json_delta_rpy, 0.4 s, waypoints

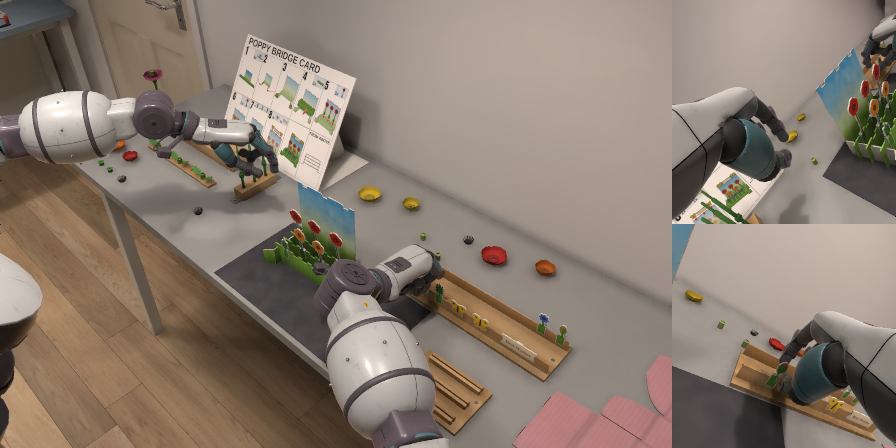R 870 71 50, 46 4 -89, 88 8 46, 0, tips 24 59 149, 30 96 154, 9 55 93. L 721 492 151, 35 -13 -93, -86 33 -38, 0, tips 24 -60 149, 30 -96 155, 8 -54 93. Base. Camera 322 -577 922, 37 67 -64, 85 -52 -4

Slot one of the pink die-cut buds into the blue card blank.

{"right": {"position": {"x": -0.8, "y": 1.1, "z": -3.5}, "rotation": {"roll": 0.3, "pitch": 0.0, "yaw": 0.4}, "thumb": {"thumb_x": 1.5, "thumb_y": 5.5, "thumb_z": -2.5}, "index": {"index_x": 0.0, "index_y": -1.5, "index_z": 0.5}, "middle": {"middle_x": 0.0, "middle_y": -0.1, "middle_z": -0.5}}, "left": {"position": {"x": -0.3, "y": 0.1, "z": -0.1}, "thumb": {"thumb_x": 0.2, "thumb_y": -0.5, "thumb_z": 0.0}, "index": {"index_x": 0.0, "index_y": -0.2, "index_z": 0.0}, "middle": {"middle_x": 0.0, "middle_y": 0.1, "middle_z": 0.0}}, "base": {"forward": 0.1, "left": 0.0, "turn_left": 0.0}}
